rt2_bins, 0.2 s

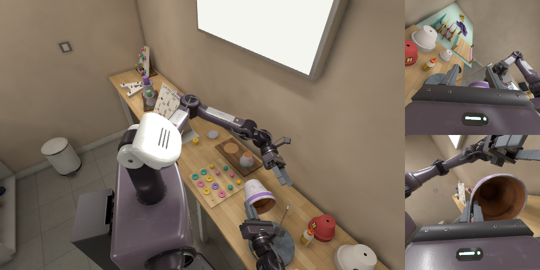R 369 25 294, 9 100 -2, 90 -8 -43, 5. L 534 57 332, 6 -96 -26, -68 -23 70, 64. Base. Camera 128 -332 1034, 15 72 -68, 97 -24 -4

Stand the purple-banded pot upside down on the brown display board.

0 128 129 128 128 128 128 255 128 129 128 127 128 128 106 128 128 128
